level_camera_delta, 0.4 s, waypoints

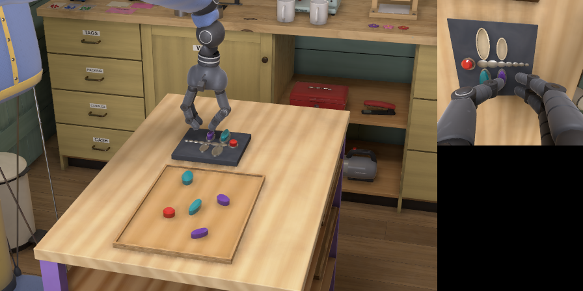R -49 864 1854, -8 100 3, -96 -8 28, 21, tips 0 -23 177, 15 20 178, -15 20 178. Base. Camera 930, 0 45 89, 100 1 0

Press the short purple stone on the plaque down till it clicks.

R496515501500500501499t500501500i500500500m500500500 B500500500
